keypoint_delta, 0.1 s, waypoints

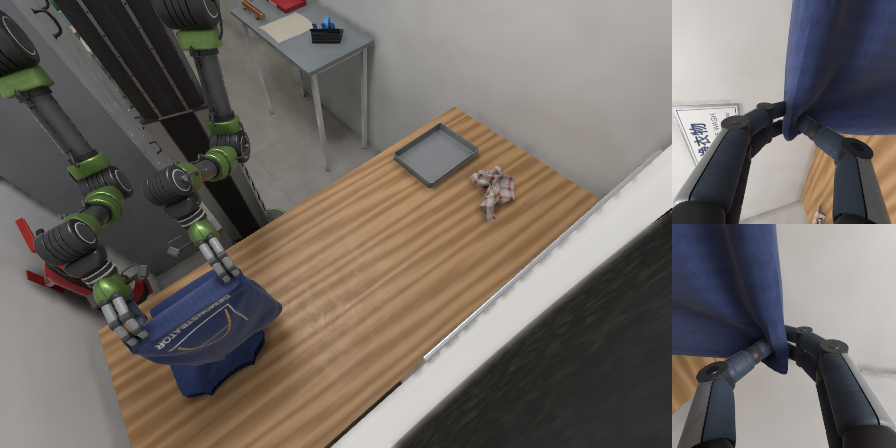R -465 637 139, 57 31 -76, 18 -95 -24, 3, tips 0 -18 142, 12 3 146, -12 3 148. L -292 636 269, 57 31 -76, -18 95 25, 3, tips 0 18 142, 12 -2 146, -12 -2 146. Base. Camera 1049, -7 85 52, 100 8 0

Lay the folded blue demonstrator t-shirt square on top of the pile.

R501500501501495498499504500t500525488i500478487m500476485 L502500501501496499499504501t500478490i500522487m500521488 B502442500
